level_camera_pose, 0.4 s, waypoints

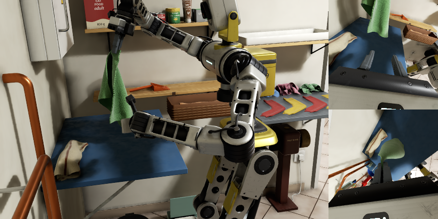R -201 182 1316, -33 93 -15, 46 30 84, 3. L -124 424 1115, -20 37 91, 98 0 21, 50. Base. Camera 588, -2 31 95, 100 5 0
R450545579467593485546530584003 L469606529480537591598500521050 B500500500

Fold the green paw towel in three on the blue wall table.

R450546579472593478524529592004
